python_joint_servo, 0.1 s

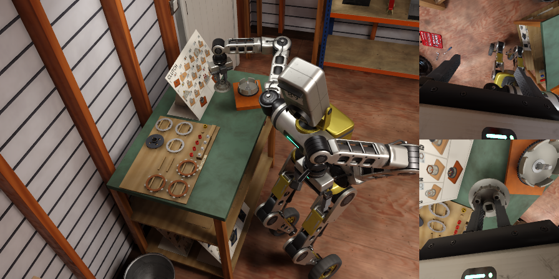R joints 73 141 -75 105 104 -91 67, 67 -603 191, 0 1 -100, -98 20 0, 23. L joints 6 143 28 94 -30 109 -154, 284 286 466, 0 0 -100, 0 -100 0, 110. Torso joints 368. Base. Camera 816 774 1527, -28 -60 -75, -85 51 -10
right.servo_j([1.271, 2.463, -1.306, 1.826, 1.818, -1.586, 1.168])
right.gripper.move(0.023)
left.servo_j([0.111, 2.491, 0.492, 1.643, -0.531, 1.902, -2.684])
left.gripper.move(0.110)
torso.move(0.368)
base.move(0.000, 0.000, 0.000)

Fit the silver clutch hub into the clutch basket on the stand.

right.servo_j([1.270, 2.464, -1.303, 1.827, 1.819, -1.588, 1.169])
right.gripper.move(0.000)
left.servo_j([0.113, 2.489, 0.491, 1.645, -0.532, 1.901, -2.683])
base.move(0.000, 0.000, -0.107)
